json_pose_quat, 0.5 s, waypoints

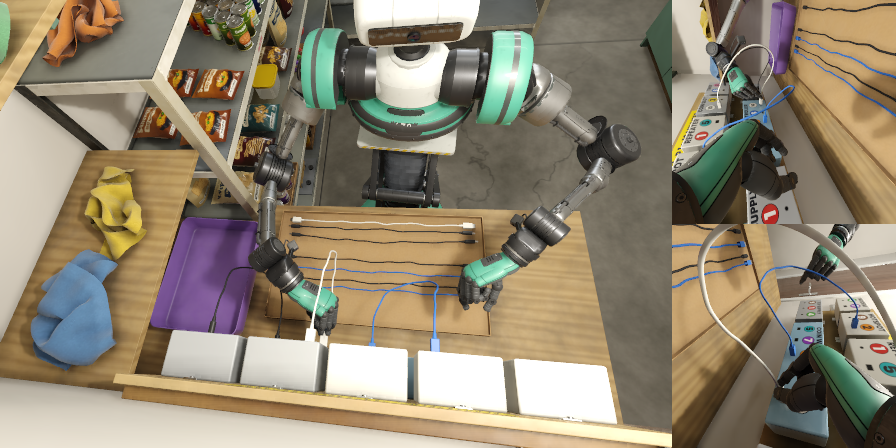R 617 -112 211, 69 12 -71, -10 99 7, 0, tips 15 39 125, 17 54 126, 6 45 63, -10 43 56, -22 41 51. L 502 212 215, 71 8 -70, -11 99 0, 16, tips 15 -25 124, 15 -68 125, 7 -43 74, -10 -40 66, -21 -39 60. Base. Camera 699 50 1034, -38 -21 -90, -20 97 -14
{"right": {"position": [0.617, -0.112, 0.211], "rotation": [0.376, -0.032, 0.925, 0.050], "gripper": 0.000, "thumb": [0.015, 0.039, 0.125], "index": [0.017, 0.054, 0.126], "middle": [0.006, 0.045, 0.063], "ring": [-0.010, 0.043, 0.056], "little": [-0.022, 0.041, 0.051]}, "left": {"position": [0.502, 0.212, 0.215], "rotation": [0.387, -0.053, 0.920, 0.021], "gripper": 0.016, "thumb": [0.015, -0.025, 0.124], "index": [0.015, -0.068, 0.125], "middle": [0.007, -0.043, 0.074], "ring": [-0.010, -0.040, 0.066], "little": [-0.021, -0.039, 0.060]}, "base": [0.000, 0.000, 0.000]}

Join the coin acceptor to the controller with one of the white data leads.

{"right": {"position": [0.635, -0.112, 0.208], "rotation": [0.379, -0.029, 0.924, 0.050], "thumb": [0.017, 0.060, 0.117], "index": [0.020, 0.032, 0.117], "middle": [0.007, 0.045, 0.063], "little": [-0.021, 0.041, 0.051]}, "left": {"position": [0.503, 0.212, 0.215], "rotation": [0.386, -0.053, 0.921, 0.021], "middle": [0.006, -0.043, 0.074], "little": [-0.021, -0.040, 0.058]}}
